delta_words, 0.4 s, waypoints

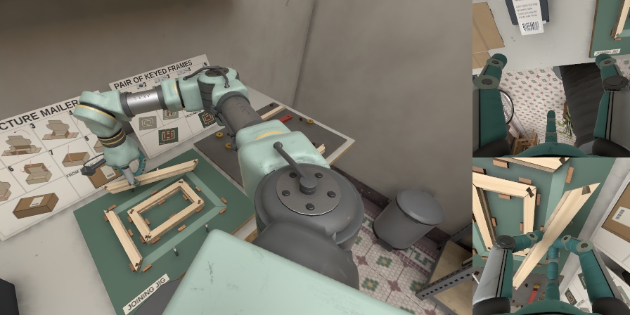R -302 512 437, 4 100 3, -40 -2 92, 12, tips 0 -23 145, 4 8 143, -6 8 143. L -416 340 13, 0 100 0, 42 0 91, 142, tips 0 82 147, 71 -41 147, -71 -41 147. Base. Head -65 44. Camera 619, 0 70 71, 100 0 0

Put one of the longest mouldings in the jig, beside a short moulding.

R left 21 down 34 near 10 ccw 18 tipright 1 open 8t500530483i474479473m524481476 B500500500
